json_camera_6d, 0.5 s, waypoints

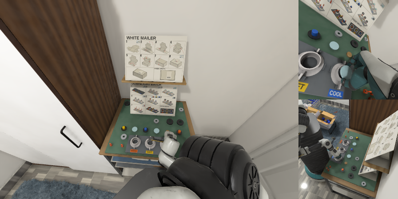R 118 299 699, 0 74 67, 26 -65 71, 25, tips 15 19 124, 15 74 125, 6 45 63, -10 43 56, -22 42 51. Base. Head -43 42. Camera 754, 0 -74 -67
{"arm": {"position": [0.118, 0.299, 0.699], "rotation": [-0.966, -0.171, 0.195, 0.259, -0.650, 0.714], "gripper": 0.025, "thumb": [0.015, 0.019, 0.124], "index": [0.015, 0.074, 0.125], "middle": [0.006, 0.045, 0.063], "ring": [-0.010, 0.043, 0.056], "little": [-0.022, 0.042, 0.051]}, "base": [0.000, 0.000, 0.000], "head": [-0.749, 0.732]}

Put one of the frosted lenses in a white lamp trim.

{"arm": {"position": [0.118, 0.295, 0.695], "rotation": [-0.966, -0.171, 0.195, 0.259, -0.650, 0.714], "gripper": 0.010, "thumb": [0.016, 0.031, 0.122], "index": [0.016, 0.063, 0.123], "middle": [0.006, 0.045, 0.063], "ring": [-0.011, 0.043, 0.056], "little": [-0.022, 0.042, 0.051]}, "base": [0.000, 0.000, 0.000], "head": [-0.748, 0.732]}
